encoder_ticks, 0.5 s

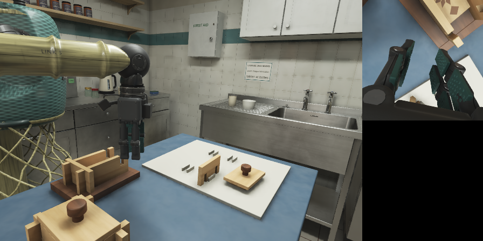R joints 121 95 57 118 -93 -90 39, 521 -585 119, -1 0 -100, 26 97 0, 38. Torso joints 736. Base. Camera 524 -1144 349, 22 94 -25, 98 -21 4
3423,3128,2697,3388,988,1029,2486,38,736,0,0,2048

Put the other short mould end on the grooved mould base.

3408,3003,2668,3278,1032,1102,2245,38,736,0,0,2048
